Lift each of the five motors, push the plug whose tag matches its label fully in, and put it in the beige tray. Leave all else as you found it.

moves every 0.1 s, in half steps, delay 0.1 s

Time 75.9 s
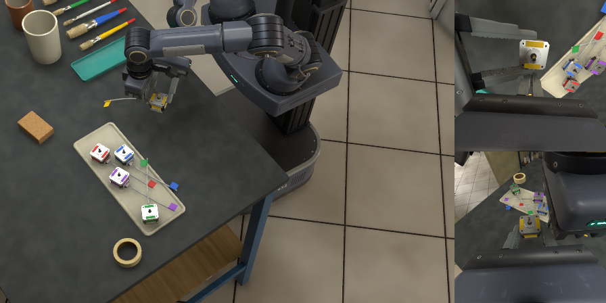C558 R484872517477556420404500527042e508792626 L472876520499600500472500404005e550804522

L518500496499498496500
L519500495
L521500494498498494500
R487498505500504503500 L521500494
L522500496498498494500
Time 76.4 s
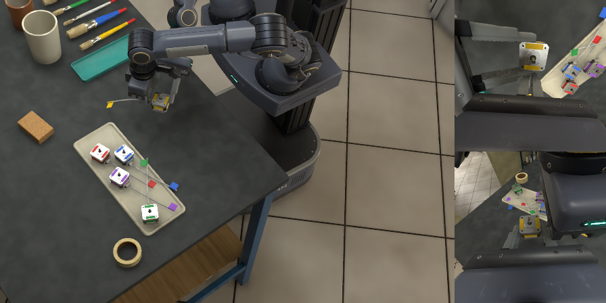C558 R485872517479556420403501526042e508792626 L474876519499600500474500404005e551804522

L523500494
L521500494499498493500
hold
hold
hold
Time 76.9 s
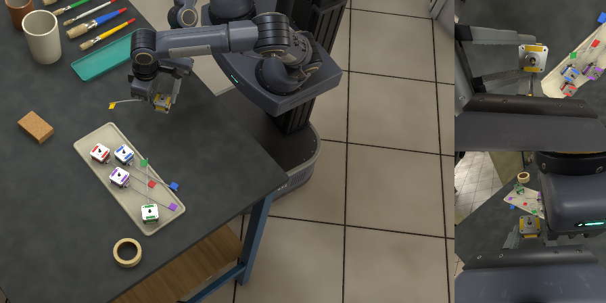C558 R486872517481556420403502525042e507792626 L475876519500600500474500403005e552803522

hold
L506500501499500496500
L495500504499502498500
L485500507
L483498508499502498515
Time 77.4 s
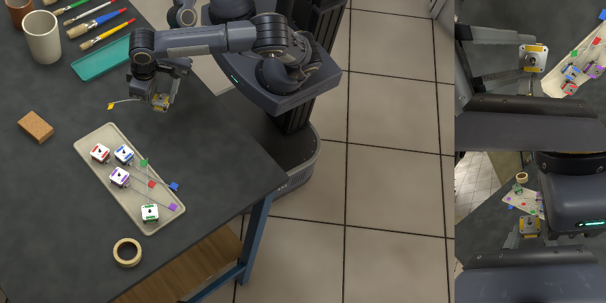C558 R484872517478556420404501527042e508792626 L473876520499600500473500404005e550804522

L489498506
hold
hold
L500496503
L495484504
